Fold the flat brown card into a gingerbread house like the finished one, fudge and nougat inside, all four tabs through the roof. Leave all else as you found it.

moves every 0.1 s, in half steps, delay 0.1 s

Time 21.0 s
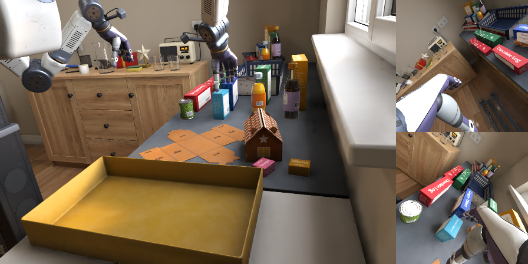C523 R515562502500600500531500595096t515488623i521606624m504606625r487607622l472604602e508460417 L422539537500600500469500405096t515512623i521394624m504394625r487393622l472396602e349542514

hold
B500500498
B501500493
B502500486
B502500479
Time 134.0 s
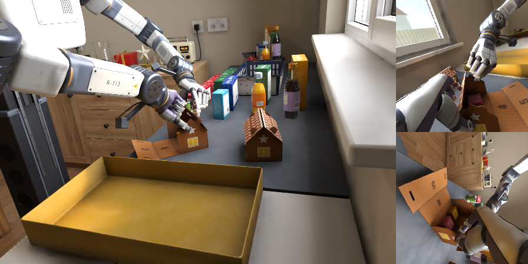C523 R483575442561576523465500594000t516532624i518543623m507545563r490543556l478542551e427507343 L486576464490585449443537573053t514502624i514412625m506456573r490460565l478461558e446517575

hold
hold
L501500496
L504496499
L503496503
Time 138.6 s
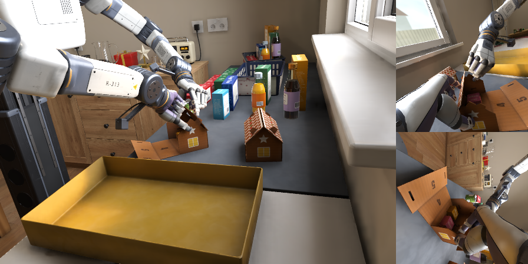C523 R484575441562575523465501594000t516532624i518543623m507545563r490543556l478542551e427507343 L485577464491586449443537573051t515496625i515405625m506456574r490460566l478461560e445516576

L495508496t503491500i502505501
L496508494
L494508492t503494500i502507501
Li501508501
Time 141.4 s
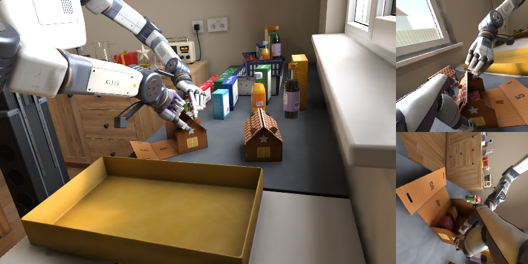C523 R482574441561576523465500594003t516527624i518546624m507545563r490543556l478542551e426507342 L484578465490585448443538573058t515504624i516406626m506456574r490460566l478461560e444516577

R430484481490502518500t499501501i498513501r500499506l501498505
R429500485487502525500t500507500l500500503 Li499500500
R430510488484502529500t500506500m500500502r500500504l501500502 Li500499500
R432514488484500529500r500500502l501500502
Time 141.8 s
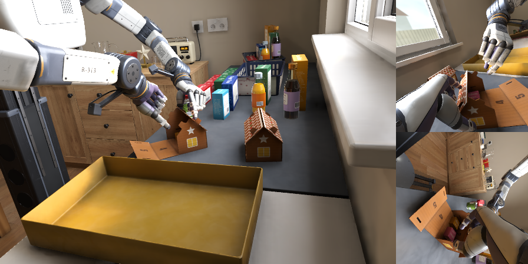C523 R469570437554582518466502594017t515523624i515566625m507544568r490541562l478540556e420504337 L484578465490585449443538573058t515504624i515406626m506456574r490460566l478461560e445516577

R430516488484500530500m500500502r500500502 Li500499500
R436522489484502529500m500500502 Li500499499
R442532491484502529500m499500502l500499501 Li500498499
R454546493486502531500m499500502r500499501
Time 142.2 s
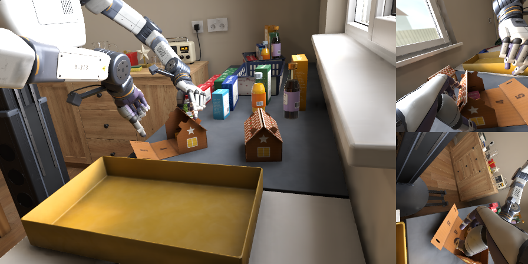C523 R452574434532595506466506594012t515528624i515566625m507544571r490541565l479540558e420504336 L484578465490585449443538573059t515504624i515405626m506456574r490460566l478461560e445516577

R468556496486502529500m500500502
R484564499485500527500m500500502
R495562503486500525500e537522540
R501538503491502516500
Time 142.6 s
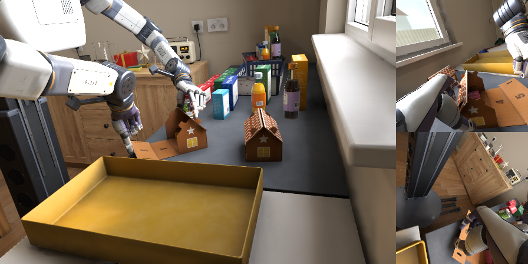C523 R443586432511599495465509593012t515528624i515566625m506543573r490540566l478539559e424509341 L484578465490585449443538573059t515504624i515403625m506456574r490460566l478461560e445516577

R502512501
R500502500500500500500
hold
L500500500
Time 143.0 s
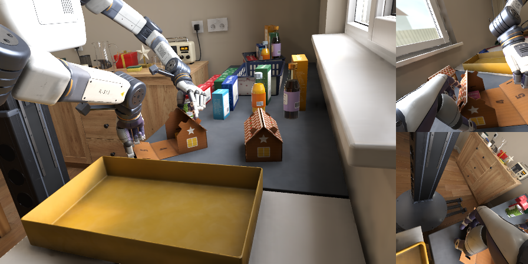C523 R443591433504599490465510593012t515528624i515566625m506543574r490540566l478539559e427510345 L484578465490585449443538573059t515504624i515403625m506456574r490460566l478461560e445516577

hold
R504500499 L498500499
R511500499500498500500 L494498498
R515488501504498493500 L494498498
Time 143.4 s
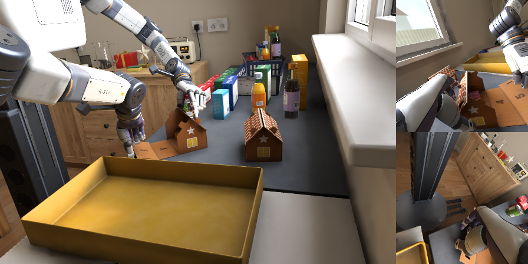C523 R443591433504599490465510593012t515528624i515566625m506543574r490540566l478539559e427510345 L484578465490585449443538573059t515504624i515403625m506456574r490460566l478461560e445516577

R517470506509500480500
R521458507512500470500
R524454510513500466500 L498498499
R528456511514500465500t499501500
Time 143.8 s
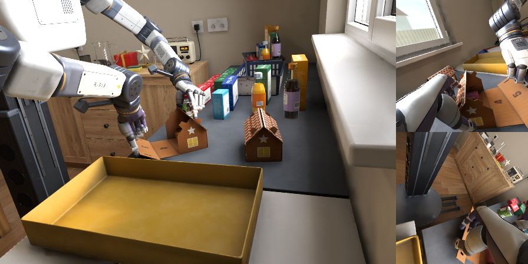C523 R447587433514599495465510593012t516528624i515566625m506543574r490540566l478539559e425508342 L483578465490585449443538573060t515504624i515403625m506456574r490460566l478461560e444516577

R530460512514500465500
R532464513513500466500
R535466514513500466500
R537472514513500468500 Li501501501
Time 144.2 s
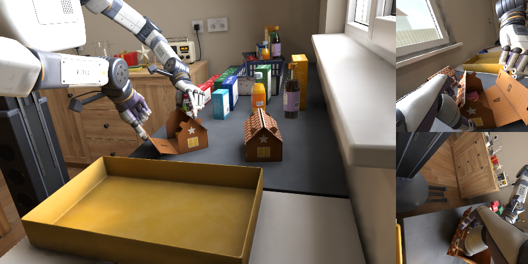C523 R455576437542591506468509594011t516528624i515566625m506543574r490540566l478539559e419507338 L483578465490585449443538573060t515504624i515402625m506456574r490460566l478461560e444516577

R537478514512500470500
R537484514509500478500
R537488514505500485500
R521506507503500491500
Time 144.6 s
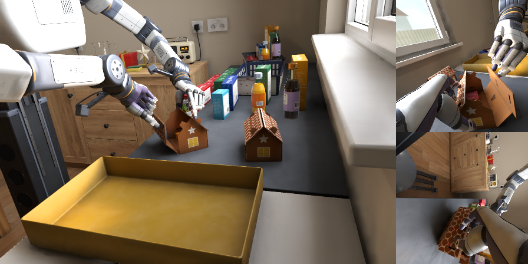C523 R464570440560579513470508595010t515529624i515565625m506543574r490540566l478539559e416510337 L483577465490585448443538573060t515504624i515402626m506456574r490460566l478461560e444516577

R485534493
R465554486
R470556490
R496540499
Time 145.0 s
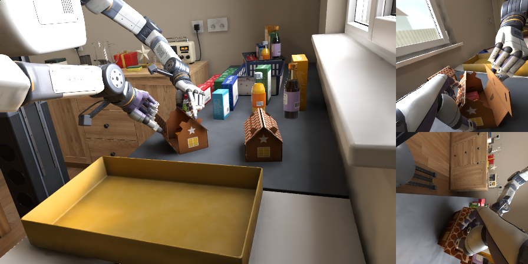C523 R464574440563577514470508595010t515529624i515565625m506543574r490540566l478539559e413513338 L483578465490585448443538573060t515504624i515402626m506456574r490460566l478461560e444516577

R525518508
R539496515 Li500502500
R541484516
R536474512
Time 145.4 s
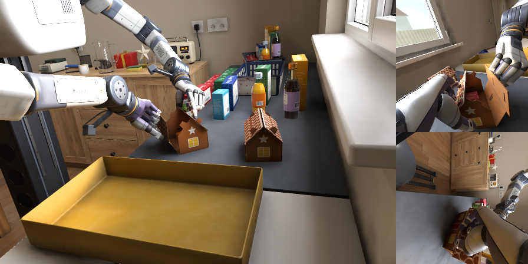C523 R466580441563576514470507595010t515529624i515564625m506543574r490540566l478539559e415515340 L483577465491585448443538573060t515504624i515402625m506456574r490460566l478461560e444516577

R528458509i500502501 Li501503500
R516456508
R507476504
Ri499500500 Li502503501
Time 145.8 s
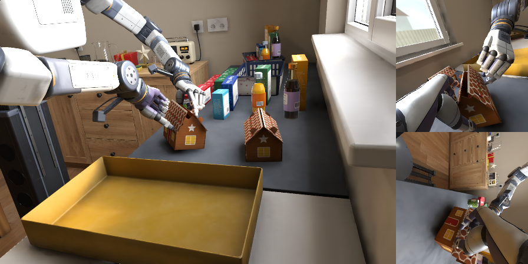C523 R472573443563577514470508595011t515529624i516566626m506543574r490540566l478539559e421511341 L483577465491585448443538573060t515504624i514402625m506456574r490460566l478461560e444516577

hold
hold
hold
hold
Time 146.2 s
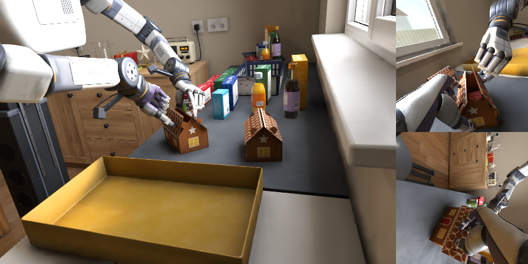C523 R472572443563576514470508595011t515529624i515566626m506543574r490540566l478539559e421511341 L483578465490585448443538573059t515504624i515403625m506456574r490460566l478461560e444516577

R504500501i499500499 L500502500
R508498503 L502504501i500501501
R509498503
R509500503 L502502501
R509502503
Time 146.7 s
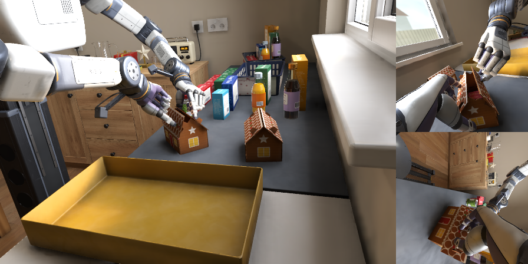C523 R473572444563576514470508595011t515529624i515565625m506543574r490540566l478539559e422511342 L483578465490585448443538573060t515504624i515403626m506456574r490460566l478461560e444516577

R508504503
R508504503
R508504503i499500501
R506506502 Li500501500
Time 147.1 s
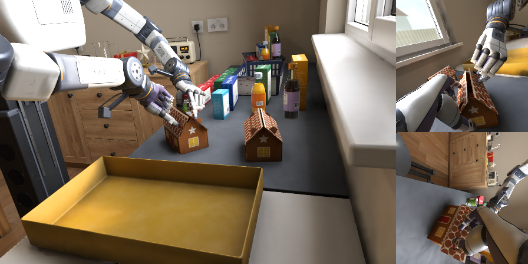C523 R475572444563576514470508595011t515529624i515565625m506543574r490540566l478539559e424511343 L484578465491585448443538573059t515504624i515403626m506456574r490460566l478461560e444516577

R506506502
R504506501
R504506501
Li500501500
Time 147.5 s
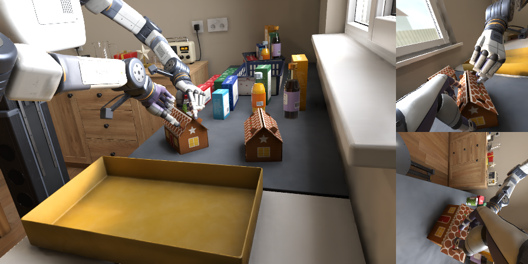C523 R476573445563576514470507595010t515529624i515564626m506543574r490540566l478539559e424511343 L483578465491585448443538573060t515504624i515403626m506456574r490460566l478461560e444516577

hold
Ri499503500
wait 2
R503506499i499504500
Ri499504501
Li500502500
hold
R497504497i499504501 L504498508
R490496492 L506492519e501482511
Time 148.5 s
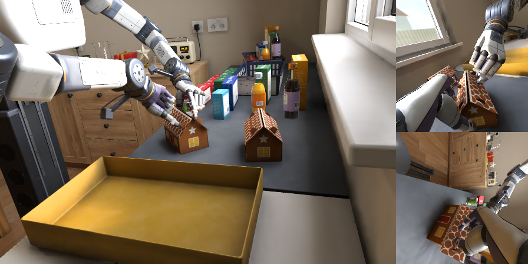C523 R476573445563576514470507595010t515529624i515564625m506544574r490540566l478539559e424511343 L483578465491585448443538573059t515504624i515403625m506456574r490460566l478461560e444516577

R477472486i499503500 L510472528
R471448474i500499500 L512450533i500499500
R481440448 L521440538
R502440425i500498500 L535436541i500499500
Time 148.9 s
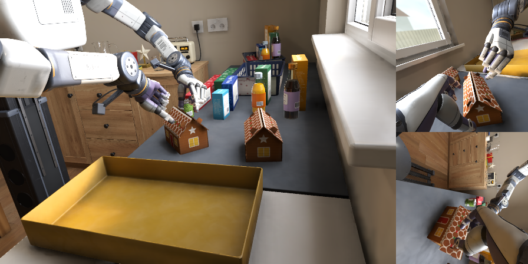C523 R472567442563576514470507595012t515529624i515567626m506544574r490540566l478539559e421508339 L486572471490585449443538573059t515504624i515404625m506456574r490460566l478461560e443510581

R517444411 L547436543
R520450414 L553436545
R514468446 L554436547
L549440543
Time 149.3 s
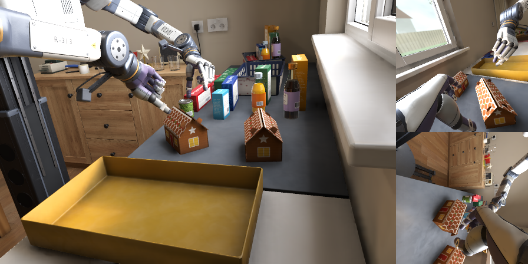C523 R473556426563576514470508595011t515529624i515566626m506543574r490540566l478539559e413490328 L493560479490585449443538573059t515504624i515403625m506456574r490460566l478461560e441502586

L531464527
hold
hold
hold
